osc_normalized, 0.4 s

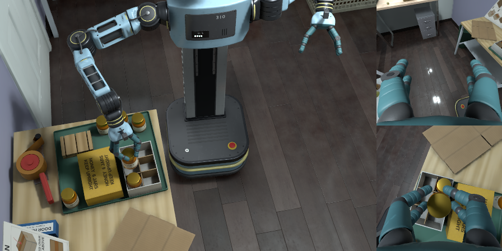R 551 -353 960, 48 21 -85, 40 -92 0, 18, tips 19 -20 128, 19 14 128, -19 30 131, -19 -30 131. L 330 367 1185, 80 -18 -57, -25 -97 -4, 112, tips 19 66 131, 19 -66 131, -19 -66 131, -19 66 131. Base. Camera 1488 -185 2547, -55 3 -84, 10 99 -3

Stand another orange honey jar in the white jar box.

[-0.010, -0.002, -0.264, 0.015, 0.000, -0.014, 0.68, 0.000, 0.000, 0.000, 0.000, 0.000, 0.000, 0.000, 0.000, 0.000, 0.000, 0.000, 0.000, 0.000, 0.000, 0.000, 0.000, 0.000, 0.000, -1.00, 0.000, 0.000, 0.000, 0.000, 0.000, 0.000, 0.000, 0.000, 0.000, 0.000, 0.000, 0.000, 0.000, 0.000, 0.000]
